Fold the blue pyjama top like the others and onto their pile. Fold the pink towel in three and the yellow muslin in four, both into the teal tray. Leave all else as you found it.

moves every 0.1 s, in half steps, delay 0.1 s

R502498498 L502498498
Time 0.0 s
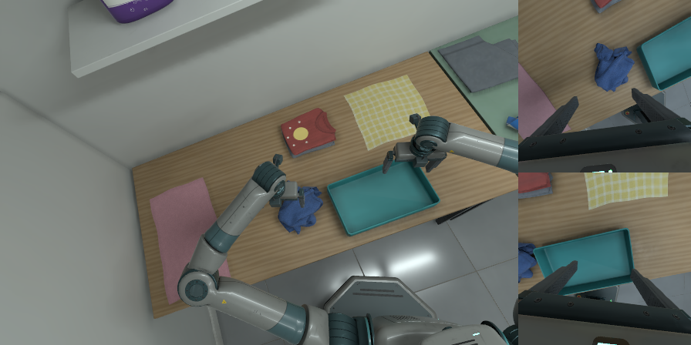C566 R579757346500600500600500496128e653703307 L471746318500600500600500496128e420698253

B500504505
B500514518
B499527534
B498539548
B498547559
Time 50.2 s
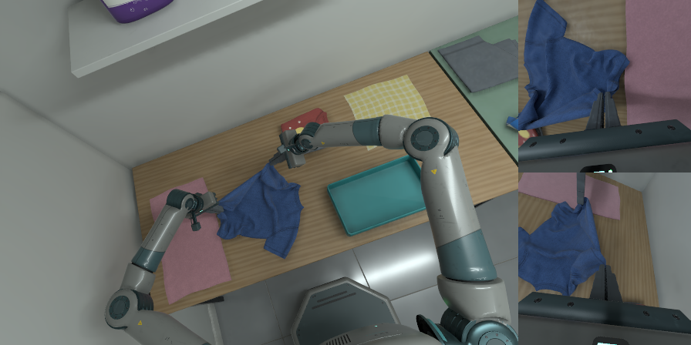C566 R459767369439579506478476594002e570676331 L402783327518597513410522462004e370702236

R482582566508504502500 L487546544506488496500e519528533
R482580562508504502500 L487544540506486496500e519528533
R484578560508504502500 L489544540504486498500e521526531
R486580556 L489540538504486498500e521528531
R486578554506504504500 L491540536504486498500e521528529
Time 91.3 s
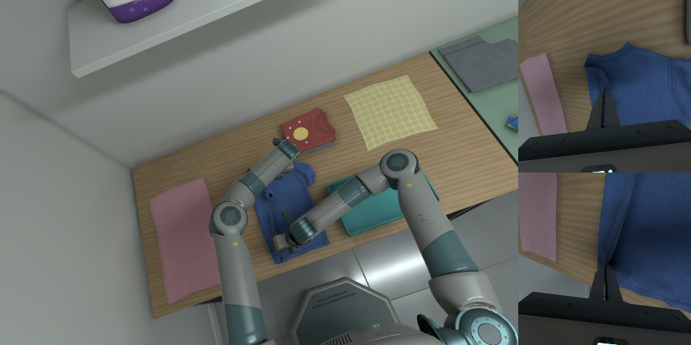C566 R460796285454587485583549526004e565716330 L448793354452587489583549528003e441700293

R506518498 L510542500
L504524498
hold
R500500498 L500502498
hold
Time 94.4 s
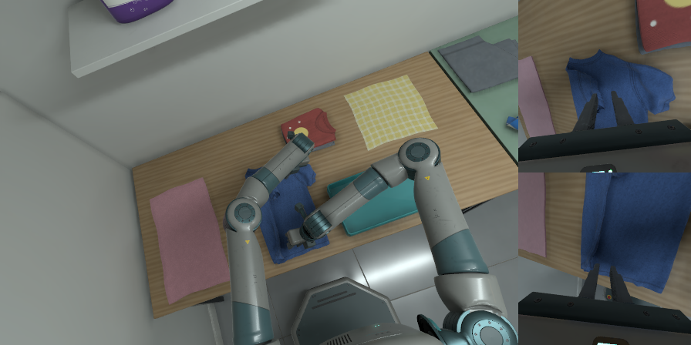C566 R478789289465593490589536528030e574701333 L468787359464593494589536529032e448698294

R576484516509498472500 L571482520511502474504e506496502
R574484514509498472500 L572482518509502474500e510496502
R574484516509498474500 L571482520509500474500e510500500
R574484516509500474500 L571482520509500474500e510502500
R576486516509500472504 L571484520509500474504
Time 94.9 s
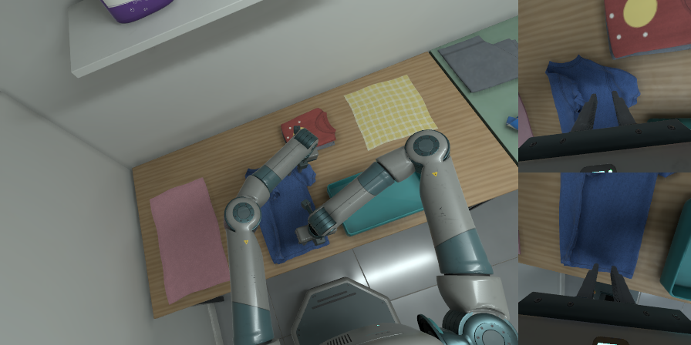C566 R493786293483598495594518530030e576692333 L482784364481598501593518531036e449696295

R574484516509500472500 L571484520511502474500
R570484514507500474500e504460498 L568484518511502474500
R552488509505500480500 L550486511
hold
R512496500502500494500
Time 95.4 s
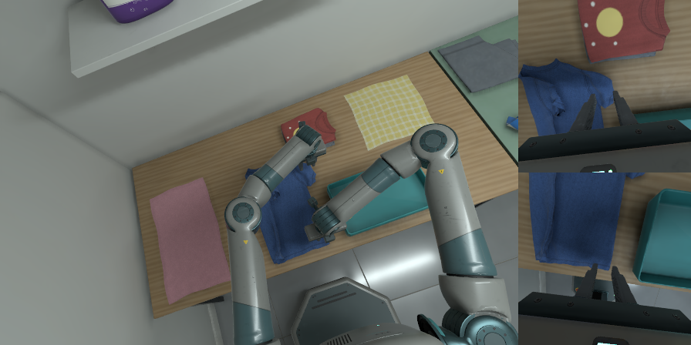C566 R507784296499600499595502530034e577685333 L495781368496600506595502530040e449697295

hold
L500498498500500498500
hold
hold
hold
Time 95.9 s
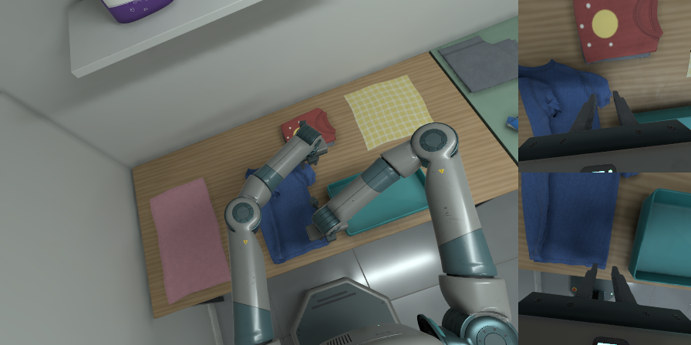C566 R507783296500600500595500530034e577685333 L496781368498600507595500530040e449697295

R502518496500500500497 L504518498
R504534496500500500495 L508540498498500500496
R506548494 L510554500
R506550494 L510558500498500498496
R504548494 L508554500498500498500
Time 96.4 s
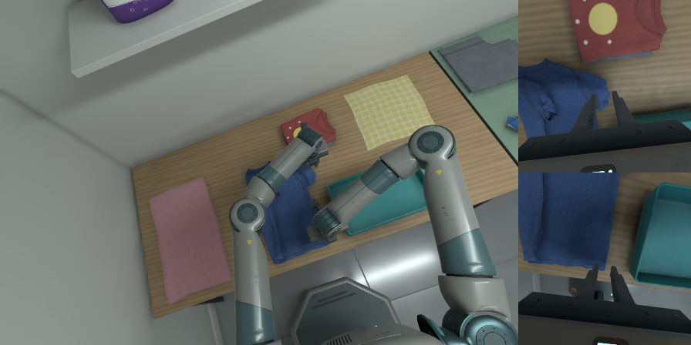C566 R508790296500600500595500530029e577690333 L497788368498600505595500530035e453702295

R502544494500500502496 L506550500
R502540494 L506544498498500500500
R502536494 L504540498498500500500
R502532496 L502534498
R500530498 L500530498
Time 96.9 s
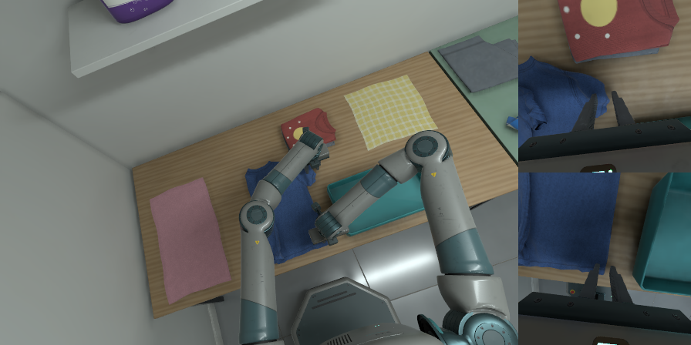C566 R509798295500600500595501530025e577697333 L498798369499600504595500530035e458709295

R500526498 L500526496
R498522498502500500495e494512500 L498520496500500500494
R496514496 L496514496
R494506496500500500496 L494506496500500500492
R494502496
